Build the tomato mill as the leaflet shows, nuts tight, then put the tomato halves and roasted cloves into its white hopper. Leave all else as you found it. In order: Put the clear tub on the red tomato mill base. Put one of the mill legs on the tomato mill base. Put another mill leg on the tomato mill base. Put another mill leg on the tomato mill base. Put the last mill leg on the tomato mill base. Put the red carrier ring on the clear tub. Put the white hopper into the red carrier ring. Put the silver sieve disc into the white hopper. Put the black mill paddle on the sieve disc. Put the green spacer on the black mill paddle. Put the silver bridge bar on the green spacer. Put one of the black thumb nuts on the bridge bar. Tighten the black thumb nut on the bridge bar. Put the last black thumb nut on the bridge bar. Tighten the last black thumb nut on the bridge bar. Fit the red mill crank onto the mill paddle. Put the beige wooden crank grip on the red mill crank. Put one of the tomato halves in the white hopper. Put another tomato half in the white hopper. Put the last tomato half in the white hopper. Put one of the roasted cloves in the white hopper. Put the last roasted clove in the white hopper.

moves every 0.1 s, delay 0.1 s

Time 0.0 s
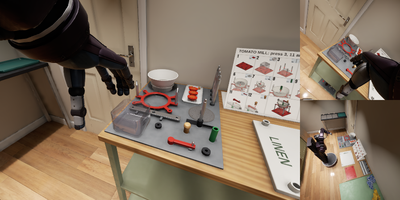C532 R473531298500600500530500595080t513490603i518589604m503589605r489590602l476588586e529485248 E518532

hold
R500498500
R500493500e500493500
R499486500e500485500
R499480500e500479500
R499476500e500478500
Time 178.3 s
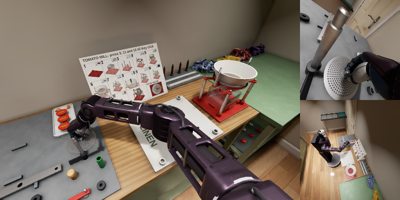C541 R421624334500600500400500502002t513532604i520549606m505545605r492533553l483532548e507577314 E486541

R499482499t501509497i498492497m499497498r500500498l500500498
R499483498r500500498l500500498
R500488498t501511496i498491497m500496498r500500498
R500495499t501513495i498490496r500500498l500501498
Rt501514495r500500498
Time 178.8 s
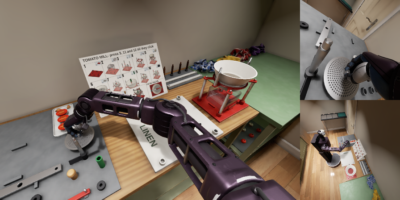C541 R421618334500600500400500502002t513531604i521549606m505544604r492533550l482533545e507573315 E486541

Rr500501498
R500497498l500501499
R500484498i497489496e501489503
R500470499e501480505
R500457500
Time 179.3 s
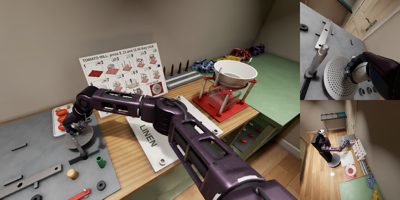C541 R421612334500600500400500502002t513532604i520549606m506544604r492534548l482534543e508569316 E486541

R501449500t501513495r500501499l500501499
R506448501500502500500
R514452504500506500500
R529464509500511500500
R541478514500516500500r499501500e542486509
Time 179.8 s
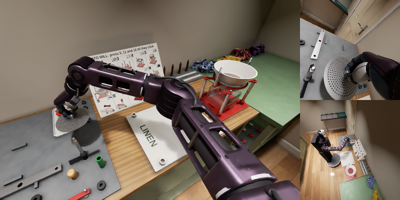C541 R427587336500600500401500511002t513532604i520549606m506544604r492535547l482535542e514556320 E486541

R548486516500518501500e547489508
R548489516500519501500e548491504
R548490516500519500500
R547489515499518500500
R546488515500518500500
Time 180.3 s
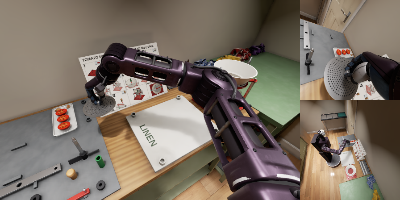C541 R453580345498600501410498544002t513532604i520549606m506544604r491536547l482535542e539551321 E486541

R546489516500519500500
R547489516500519500500e536488492
R548489516500519500500e537482489
R547489515500518500500e533484488
R547489515500519500500e531483486
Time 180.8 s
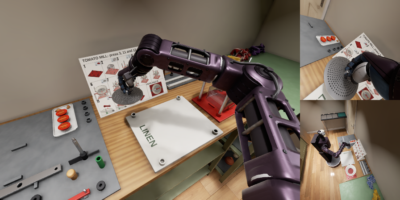C541 R478576354498600501431497572002t513532604i520549606m506544604r491536547l482535542e558546317 E486541

R547488516500519500500m499497499e530487485
R546488516500519500500e526487485
R547489516500519499500e523487485
R547488516500519499500e522486484
R547488515500518500500e521490484
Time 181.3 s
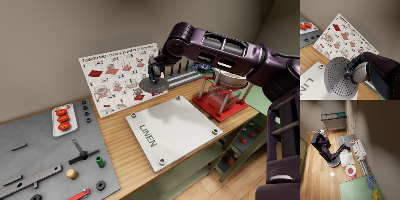C541 R504570363498600502460498592002t513532604i520549606m505544605r491536547l482535542e572539308 E486541

R547488515500518500500e517488485
R548489516500519500500e515490486
R547488516501519500500e513490487
R547489516501519500500e510489488
R546488516500519500500e507488489
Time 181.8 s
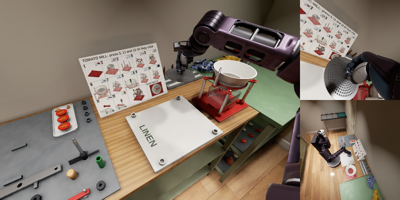C541 R529565373498600503493497600002t512532604i520549606m504544605r491536547l482535542e580533301 E486541

R546489515500519500500e505491492
R547489515501519499500e503490493
R547491516501519499500e501492495
R546492516501519500500i498488495m500498499
R546494516500519500500
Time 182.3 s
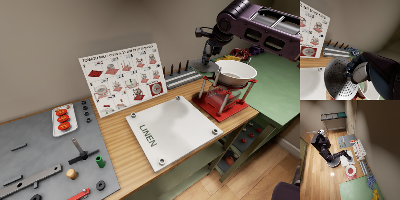C541 R552560381498600504525497597002t512532604i520549606m504544605r491536547l482535542e581529298 E486541

R546497516500518500500
R546498516501519499500
R546499516501519499500
R545502516500518500500
R543508516500518500500
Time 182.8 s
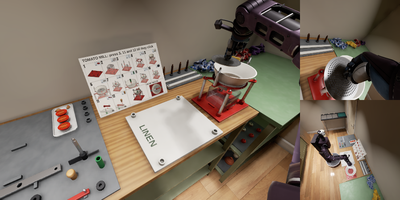C541 R580560391498600504559498581001t512532604i520549605m504544605r491536547l482535542e575531304 E486541

R534523512501514499500e484510516
R522537508501509499500e495519510
R513540504501506499500e502521505
R507536501
R501528500
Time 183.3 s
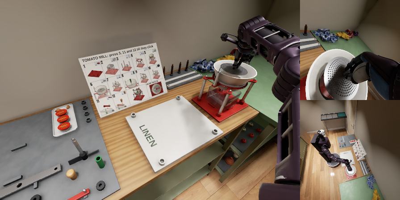C541 R592575395499600505571497570001t512532604i520549605m504544605r491536547l482535542e571537308 E486541

R499522499500500500500
R498513498
R499505498
hold
hold
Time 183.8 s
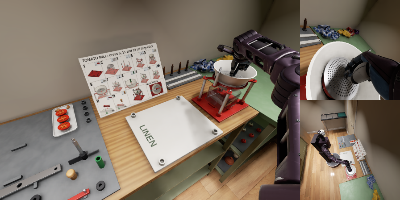C541 R592583395499600504572498570001t512532604i520549605m504544605r491536547l482535542e573542308 E486541

Rt503512496i497487495m501499500
hold
hold
hold
R498498498
hold
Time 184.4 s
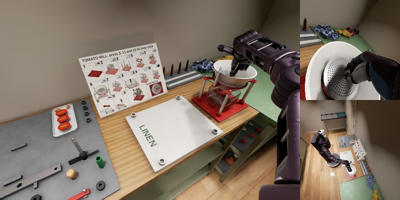C541 R592583395499600504572498570002t513532604i520549606m505544605r491536547l482535542e573542308 E486541

hold
hold
R498499498500500498500
R498500498500500496500
R498500497500500496500
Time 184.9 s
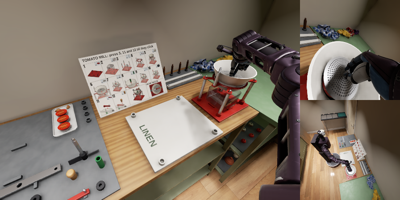C541 R592583395502600504571496570002t513532604i520549606m505544605r491536547l482535542e573542308 E486541

R498500497500500496500
R498502498500500497500
R498506498500500498500
R498511498
R499514498500500499500
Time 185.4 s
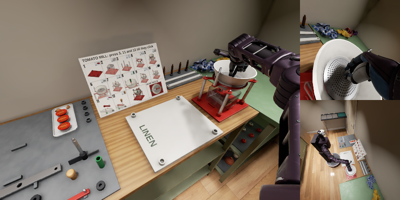C541 R592587395507600504571493570002t513532604i520549606m505544605r491536547l482535542e574543308 E486541

R499515499
R499514499t502510497i498490496
R499508499t501503499i499497499m500499500
R499502498t500499500i500501500m500501500
Rt500497500i500503500m500504500
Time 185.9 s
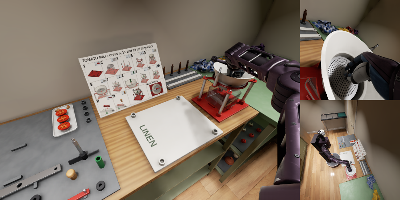C541 R592592395507600504571492570003t513531604i521549606m505544605r491536547l482535542e574545308 E486541

Rt500495500i500505500m500506500
Rt500488500i499510499m500516500r500500501l500499503
Rt500491500m500517499r500498505l500499502
Rt500494500i499505500m500510500r500499504l501498505
Rm500502500l500499502
